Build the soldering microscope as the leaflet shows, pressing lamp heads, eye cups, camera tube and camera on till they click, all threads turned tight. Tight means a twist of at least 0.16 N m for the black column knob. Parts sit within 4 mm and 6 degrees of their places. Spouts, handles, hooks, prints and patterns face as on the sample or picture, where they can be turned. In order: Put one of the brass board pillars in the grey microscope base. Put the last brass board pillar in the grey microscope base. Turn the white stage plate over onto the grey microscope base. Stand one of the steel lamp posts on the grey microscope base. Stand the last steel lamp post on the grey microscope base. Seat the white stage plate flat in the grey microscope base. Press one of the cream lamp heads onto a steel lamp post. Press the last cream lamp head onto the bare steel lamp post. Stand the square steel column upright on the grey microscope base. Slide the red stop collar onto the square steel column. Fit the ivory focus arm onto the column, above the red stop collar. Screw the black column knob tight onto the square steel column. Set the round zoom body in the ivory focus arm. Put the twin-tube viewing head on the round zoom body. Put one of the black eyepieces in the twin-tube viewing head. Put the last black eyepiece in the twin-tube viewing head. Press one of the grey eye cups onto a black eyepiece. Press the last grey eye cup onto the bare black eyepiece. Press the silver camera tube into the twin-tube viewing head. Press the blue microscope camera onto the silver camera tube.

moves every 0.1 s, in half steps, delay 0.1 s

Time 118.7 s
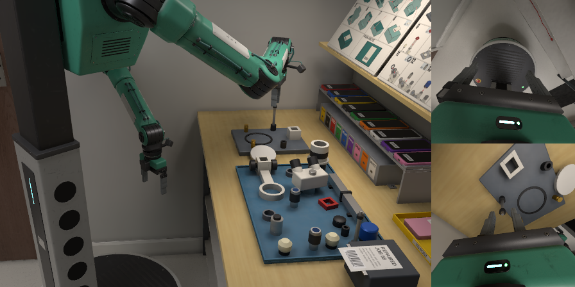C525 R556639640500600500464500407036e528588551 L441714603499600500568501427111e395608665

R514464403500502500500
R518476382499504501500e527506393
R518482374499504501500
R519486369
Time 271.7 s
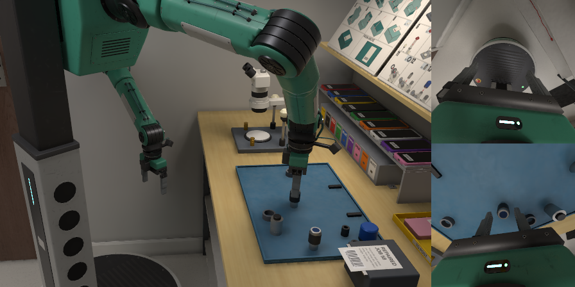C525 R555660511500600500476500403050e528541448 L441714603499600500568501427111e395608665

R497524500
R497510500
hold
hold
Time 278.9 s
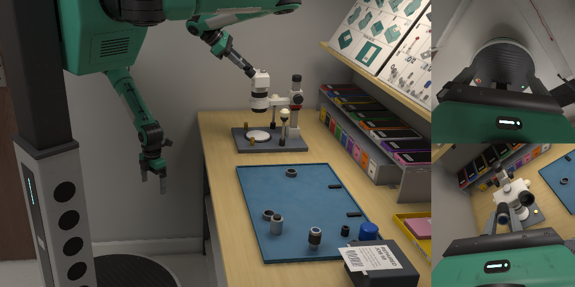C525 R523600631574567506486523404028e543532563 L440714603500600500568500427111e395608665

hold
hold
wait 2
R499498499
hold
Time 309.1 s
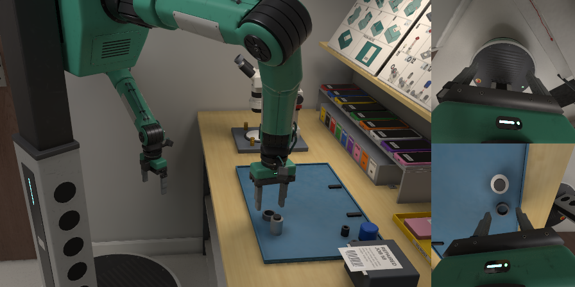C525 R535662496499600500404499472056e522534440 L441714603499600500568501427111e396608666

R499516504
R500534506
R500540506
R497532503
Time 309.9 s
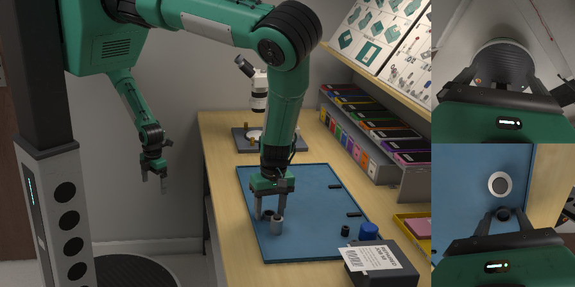C525 R536671497499600500404499472056e528538447 L441714603499600500568501427111e396608666

R497498500500500500460
R497498500500500500460
R497498500500500500490
R497498500500500500490
R497496500500500500490
hold
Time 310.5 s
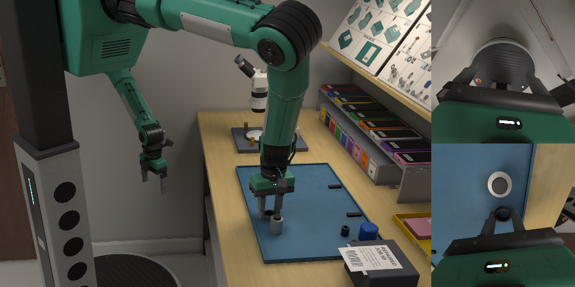C525 R536671497499600500404499472035e528538447 L441714603499600500568501427111e396608666

hold
hold
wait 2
R499476501
R500452506500498497500
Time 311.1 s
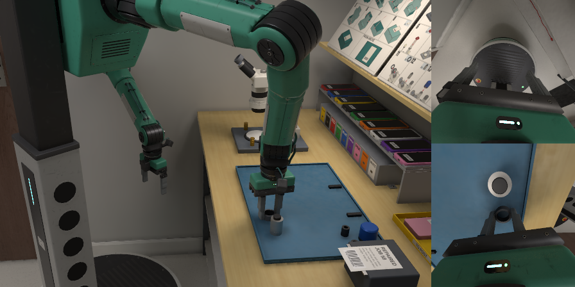C525 R536670497499600500404499472035e528538447 L441714603499600500568501427111e396608666

R502434530500490494500
R506424558500480489500
R506422583498470484500
R501422600498462479500
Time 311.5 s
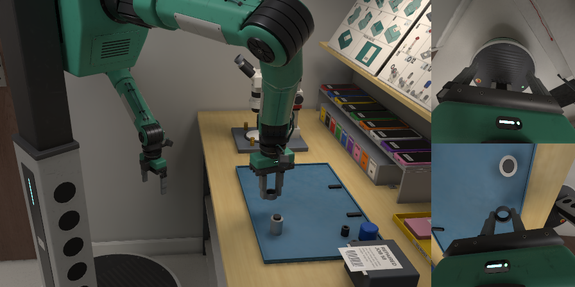C525 R537656506505600500408505462035e523534442 L441714603499600500568501427111e396608666

R493424609497458477500
R489424611495458476500
R486424608492458476500
R482426607491458478500
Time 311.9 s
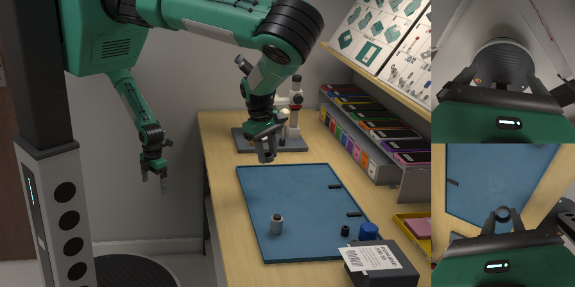C525 R536639529522598501426517435035e529536448 L441714603499600500568501427111e396608666

R477426608489460476500
R476428607487460476500
R473426607487460476500
R472426608484462476500
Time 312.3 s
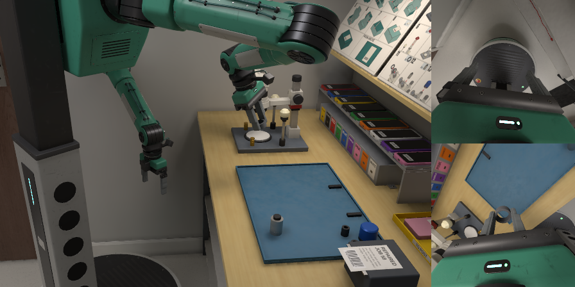C525 R532623552538592502453521414035e543541468 L441714603499600500568501427111e396608666

R467426607481462476500
R467428607481464476500
R465428607480464475500e524480672
R463430606477464475500e508470675
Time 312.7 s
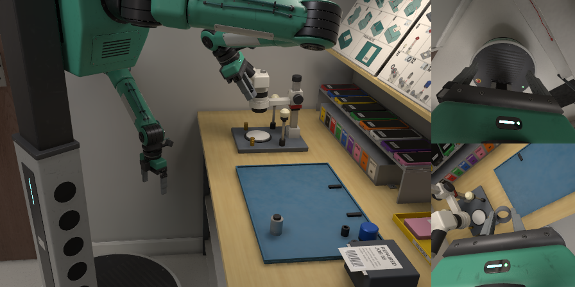C525 R525608576554584503482514403035e554542500 L441714603499600500568501427111e396608666

R459432607477466475500e492436680
R456434607475468477500e470394683
R456440607475470477500e445362677
R459450602475474479500e421358659
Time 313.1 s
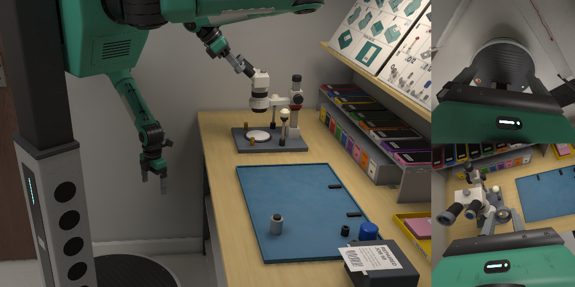C525 R517594599568573503509496400035e552528540 L441714603499600500568501427111e396608666

R474476580483482486500e428400611
R492500555491490495500e455462559
R515518528499496499500
R529526508500498500500
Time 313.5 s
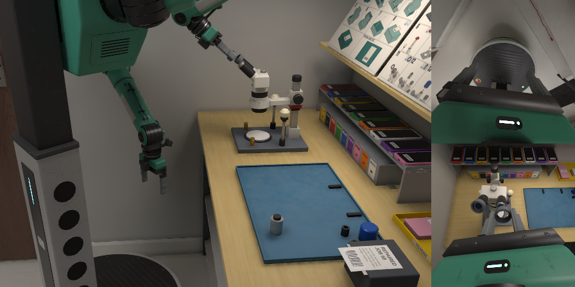C525 R513590615574567503519484403035e538507565 L440714603500600500568500427111e396608666

R521518498
hold
hold
hold
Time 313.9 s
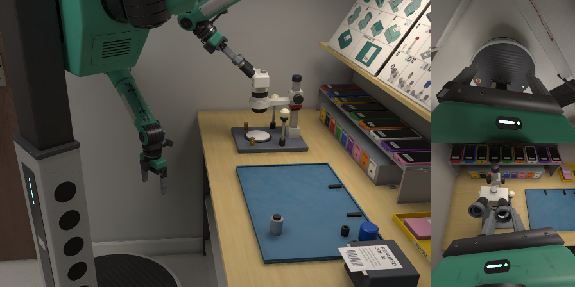C525 R517593615574567504519484403035e539509564 L441714603499600500568501427111e396608666

R499500499
R500504500499502499500
R500506503497504497500
R500506503497504497500
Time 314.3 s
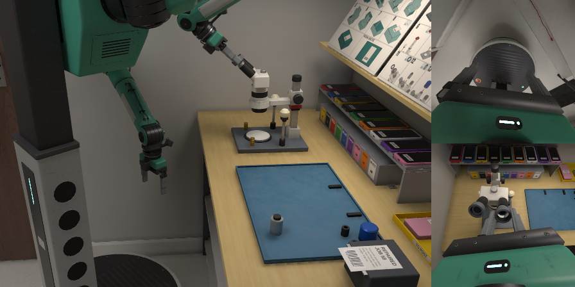C525 R517594616574567503518483403035e539509565 L441714603499600500568501427111e396608666

R503506500
R507506498
R507504498
hold
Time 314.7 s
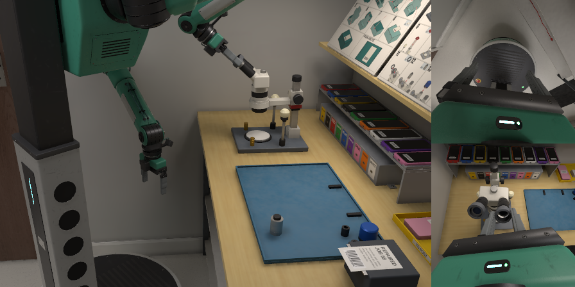C525 R518596616575566501517482403035e539511566 L441714603499600500568501427111e396608666

R499498499
hold
hold
hold
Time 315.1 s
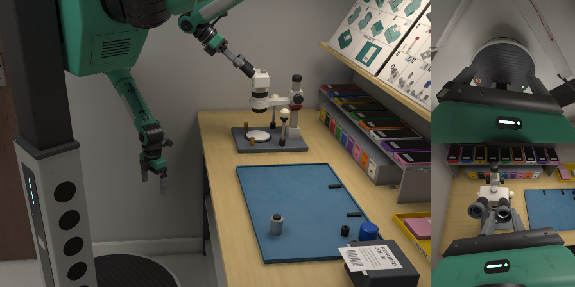C525 R518596616575566501517482403035e539511566 L441714603499600500568501427111e396608666

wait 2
R500500497
R506504497
R508506497
R513510498
R516514498
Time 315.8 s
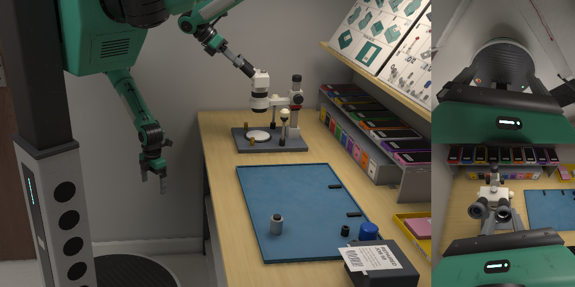C525 R518596616575566501517482403035e539511566 L440714603500600500568500427111e396608666

R518516498
R520518499
R524522501
R504502498500500500500
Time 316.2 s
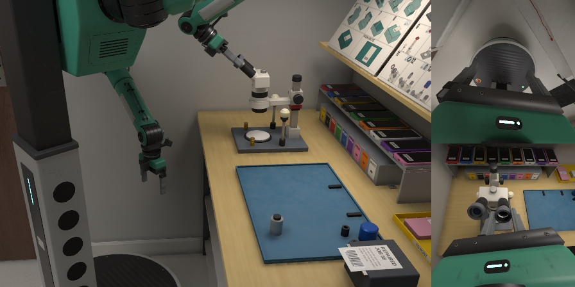C525 R519596616576565500516481403035e539511566 L440714603500600500568500427111e396608666

hold
R500498500
hold
hold
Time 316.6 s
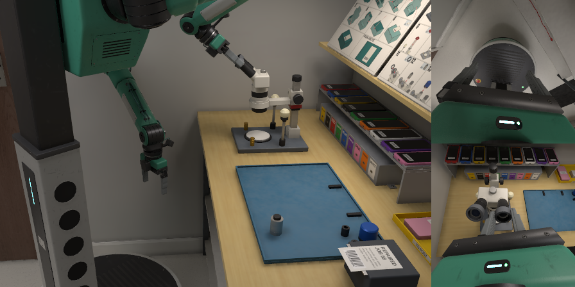C525 R520596616575566500516481403034e539512566 L441714603499600500568501427111e396608666

R497498497
hold
hold
R501502499501500501500
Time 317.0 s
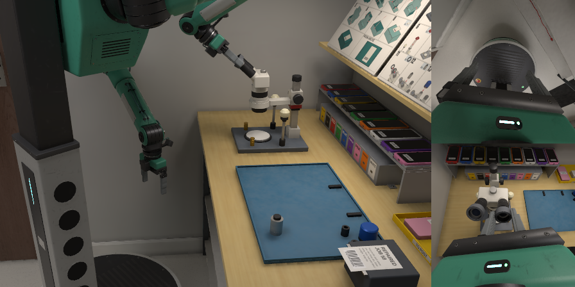C525 R519596616576565500516482403034e539512566 L441714603499600500568501427111e396608666

R504504498
R507506498
R508510500
R511512500
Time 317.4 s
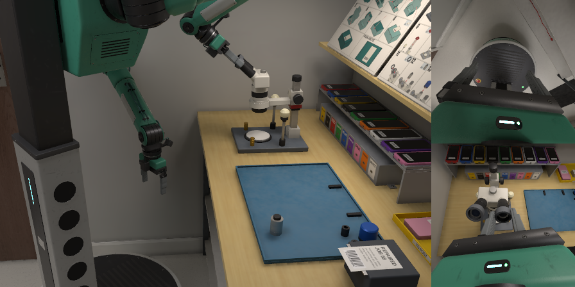C525 R520597616575566501516482403034e539512565 L440714603500600500568501427111e396608666

R517514500
R520518499
R523522499500500503500
R527524501
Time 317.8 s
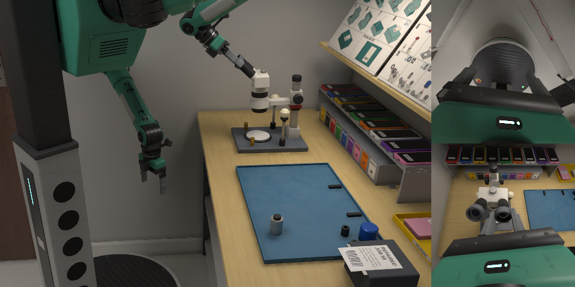C525 R520597616575566500516482403034e540512565 L440714603500600500568500427111e396608666

R530528501
R533528501
R508504500500500500500
R507504501
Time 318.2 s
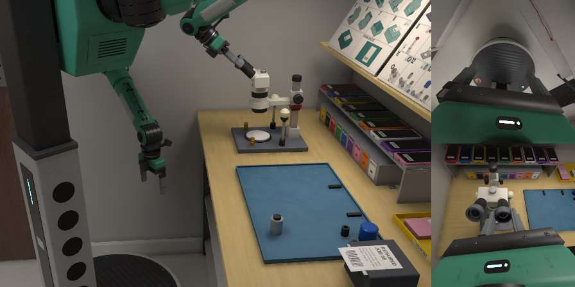C525 R520597616575566500516481403034e540513565 L440714603500600500568500427111e396608666

hold
hold
hold
hold
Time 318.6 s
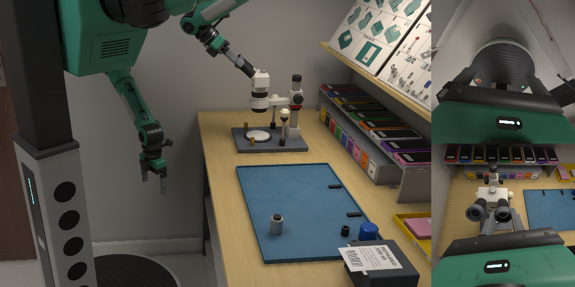C525 R520597616575566500516481403034e540513565 L441714603500600500568500427111e396608666

R511510500503498500500
R514514500
R518516498
R523520499
